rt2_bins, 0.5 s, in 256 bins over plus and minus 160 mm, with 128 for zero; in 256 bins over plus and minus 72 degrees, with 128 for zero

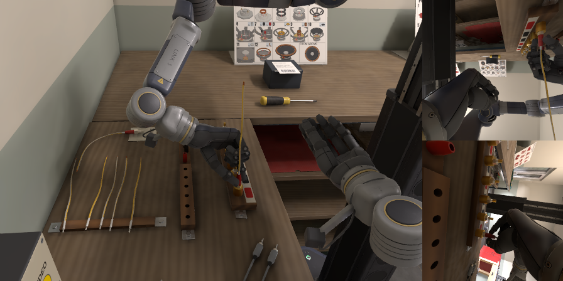R 320 50 61, -45 64 -62, -81 -58 0, 1, tips 15 34 124, 16 57 125, 7 43 74, -10 40 66, -22 39 59. L 207 80 195, 34 -82 46, 48 57 66, 0, tips 15 -41 123, 22 -51 126, 4 -50 125, -12 -51 122, -27 -53 109. Base. Camera 466 542 493, -14 -82 -56, -99 15 3

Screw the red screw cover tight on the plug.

0 125 127 128 128 128 33 255 128 132 126 128 126 128 128 128 125 128 128 124 129 129 126 128 128 128 128 128 128 255 128 128 128 128 128 128 128 128 128 128 128 128 128 128 128 128 128 128
